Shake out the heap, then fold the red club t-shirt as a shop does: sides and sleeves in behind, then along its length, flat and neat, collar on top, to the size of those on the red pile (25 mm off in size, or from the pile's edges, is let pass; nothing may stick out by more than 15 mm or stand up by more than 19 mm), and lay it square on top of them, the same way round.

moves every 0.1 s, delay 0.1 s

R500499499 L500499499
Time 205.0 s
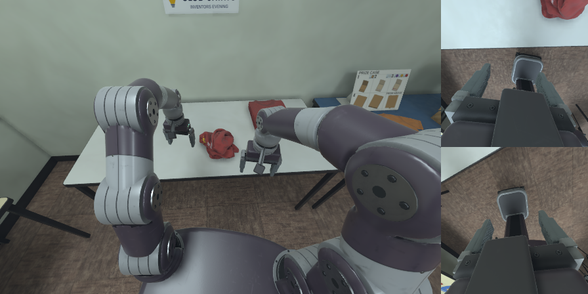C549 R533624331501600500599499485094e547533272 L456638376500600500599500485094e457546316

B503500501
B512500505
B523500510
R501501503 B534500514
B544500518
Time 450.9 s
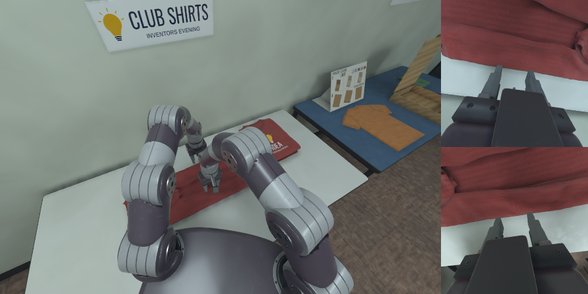C549 R490680344500600499589500546051e513568308 L469680384500600500411500454050e464572336

B533454500
B530458500
B527463500
B523469500
B518474500
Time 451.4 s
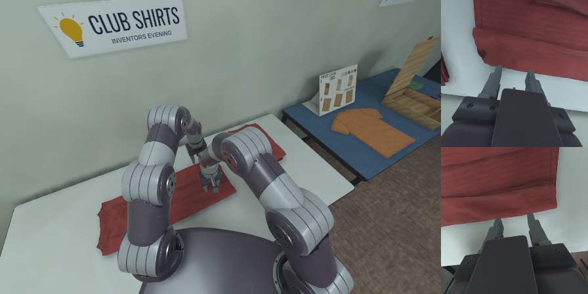C549 R489680344500600499589500546051e513568308 L469680384500600500411500454050e464572336

B514480500
B509487500
B505493500
hold
hold
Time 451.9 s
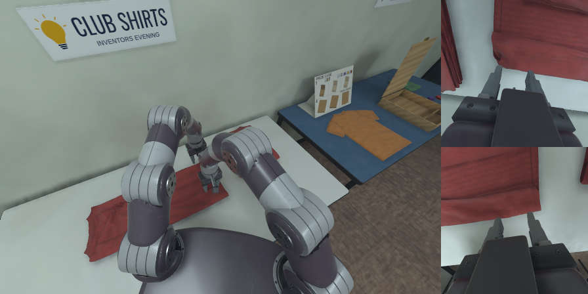C549 R490680344500600499589500546051e513568308 L469680384500600500411500454050e464572336

hold
hold
hold
R511507504 L511507504
R520515508 L520515508
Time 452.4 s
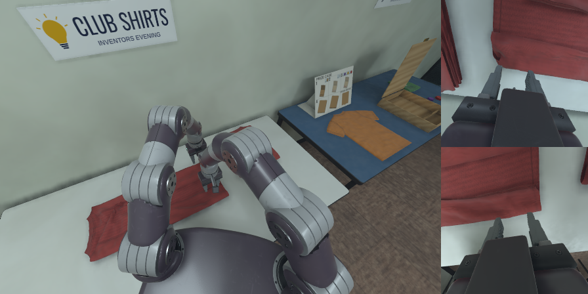C549 R492682345500600499589500546051e515569310 L471681385500600500411500454050e466574338

R524519510 L524519509
R524519510 L524518509
R524518510501500500500 L524517509
R522516509 L522516509
R513509505 L513510504
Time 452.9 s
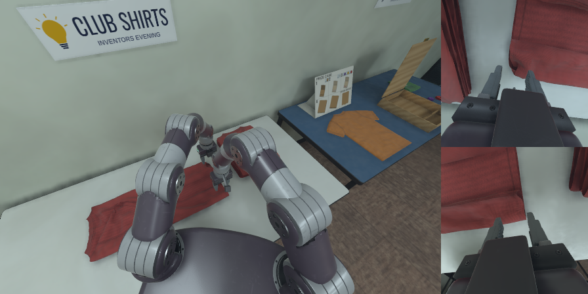C549 R504692351500600499589500546051e520576317 L483692391500600500411500454050e474586342

R505502501 L505503500
hold
hold
hold
hold
R501507499499500503493 L498506495499500503494
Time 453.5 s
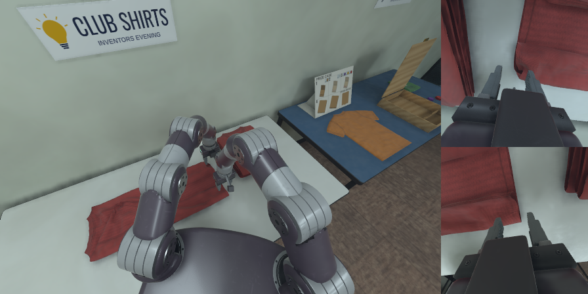C549 R505693351500600500589500546051e521576318 L485693391500600500411500454050e474587342

R502516498498500506487 L496514491497500506488
R502519498497500506500 L497518492497500506500
R501518499497500505500 L498518495498500505500
R501518498 L499518497499500504500
R500517498500500502500 L500516498
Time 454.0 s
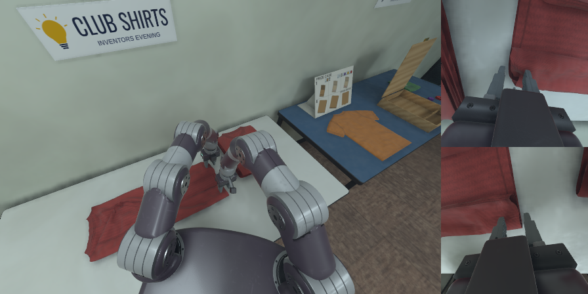C549 R506702351491600495588510546038e523584322 L483701388491600495412490454038e477595343

R500510499 L500510498500501500500
hold
R500499499
hold
hold
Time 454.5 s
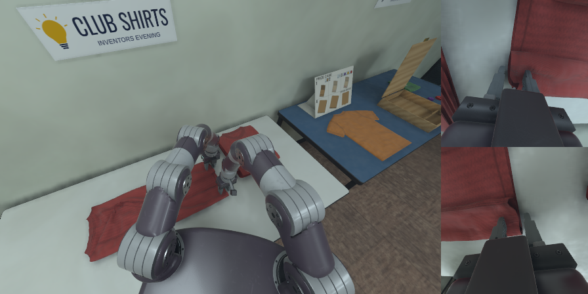C549 R506706351490599495588511546038e523587323 L483705388491599495411489455038e477598344

hold
hold
R500499500
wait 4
L500500499
R500500499 L500501499
R500501499 L500502499
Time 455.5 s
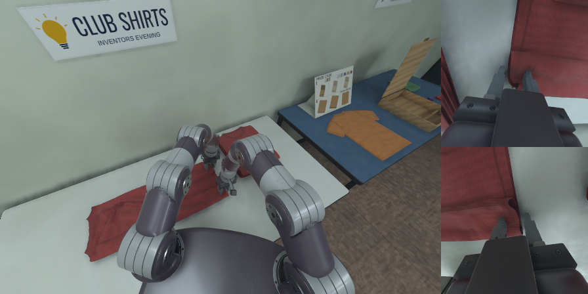C549 R505706351490599495588511546038e523587323 L483705388491599495411489455038e477598344

R500501499
R501500499500500500493 L500500499500500500493
R501500499 L500500499
L500500499500500500497
R500500499
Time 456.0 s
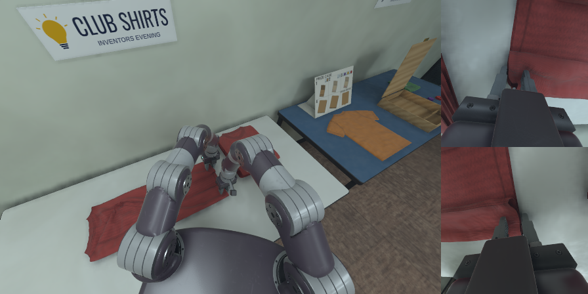C549 R505706351490599495588511546031e523587323 L483706388490599495411489455028e477598344

R500501499 L501501499
L501502499
R500500499500500500492 L500501499501500500493
L500501499
hold
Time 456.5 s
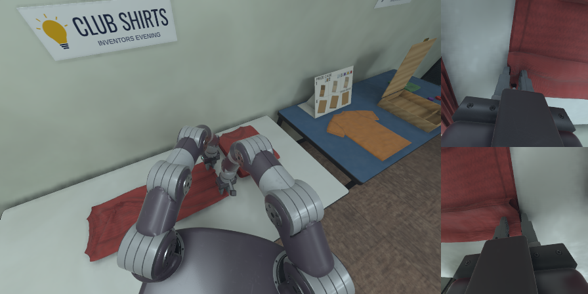C549 R505707351490599495588511546023e523588323 L483706388490599496411489455022e477599344

R501500500
R501501500501500500490 L501502499500500499492
R500501499501500500490
hold
hold
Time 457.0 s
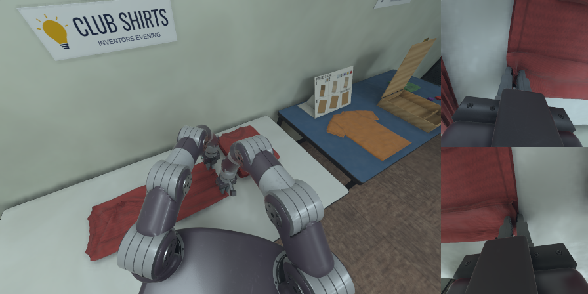C549 R505707351490599496588511546014e523588323 L483706388491599495411490455014e477599345

R501502499499500500495 L501502499500500500494
hold
R500501499
hold
L500501499500500500495
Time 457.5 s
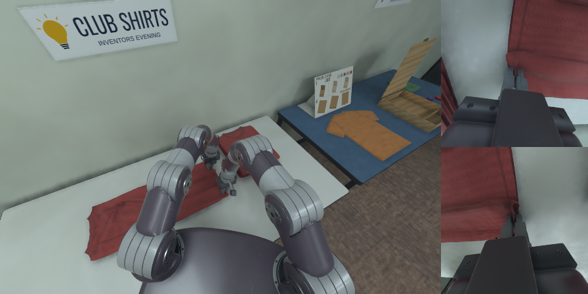C549 R505707351490599495588511546009e523588324 L483706388490599495411489455007e477599345

hold
L500502499
hold
hold
hold
hold
hold
hold
hold
L500502499
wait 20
L500501499
hold
L500502499
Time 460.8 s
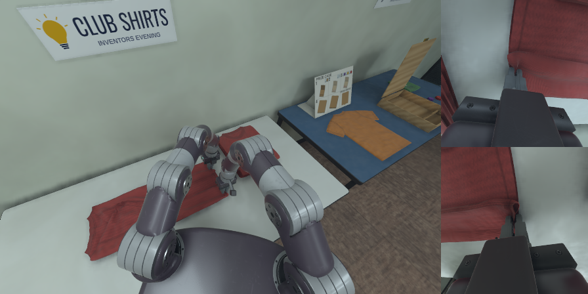C549 R505707351490599495588511546009e523588324 L483706388490599495411489455003e477599345

hold
L500502499
hold
hold
R500502499
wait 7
R500501499
hold
hold
R500502499
hold
hold
hold
hold
hold
hold
R499495498502500497500 L498496498502499497500
R496488496503501494500 L495490497503499494500
R493481494503501494495 L492484495503500493500
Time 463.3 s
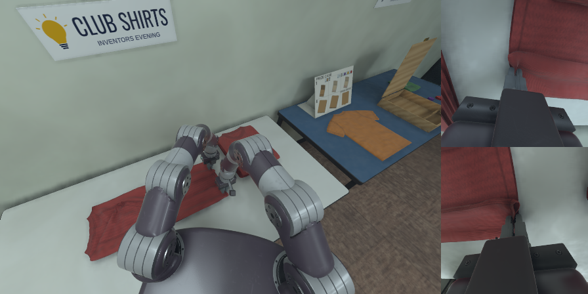C549 R504705350494600497589506545007e520585321 L482704387494600497411494454003e475595343

R491475493503500494500 L490478493503500494500
R489470492 L489472493503500496500
R487468491501500499500 L488469493503500498500
R486467491501500500500 L487468492503500499500
R485466491501500500500 L486467492503500500500
